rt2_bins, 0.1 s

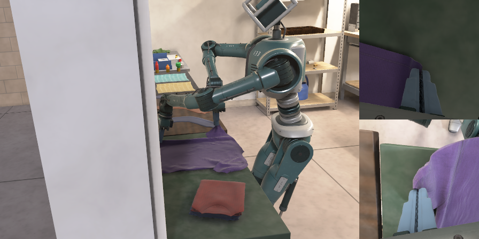R 304 -95 878, -1 0 -100, -50 86 0, 1. L 584 16 837, 25 4 -97, 22 -98 1, 3. Base. Camera 314 1706 1555, 9 -94 -34, -100 -8 -5

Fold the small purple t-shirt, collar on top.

0 127 134 133 128 128 122 255 128 130 130 128 128 127 255 128 128 128
